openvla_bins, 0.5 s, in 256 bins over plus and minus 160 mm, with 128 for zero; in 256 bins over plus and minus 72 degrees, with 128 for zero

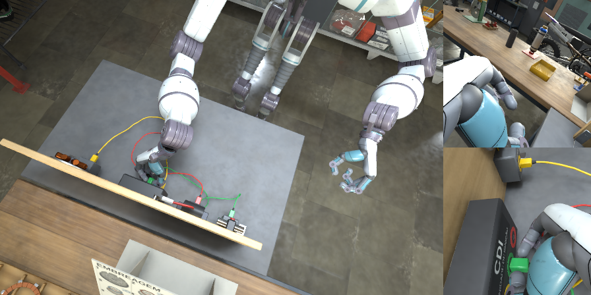R -261 132 871, -6 89 45, -84 -29 47, 14, tips 24 34 133, 26 82 135, 9 55 87. L 384 110 791, -78 52 35, -44 -85 27, 12, tips 24 -36 134, 26 -81 135, 8 -54 93. Camera 935, 8 -33 -94

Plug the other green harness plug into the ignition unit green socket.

128 128 128 128 128 128 25 128 128 128 128 128 128 127 127 132 128 128 128 128 128 128 25 128 128 128 128 128 128 128 128 128
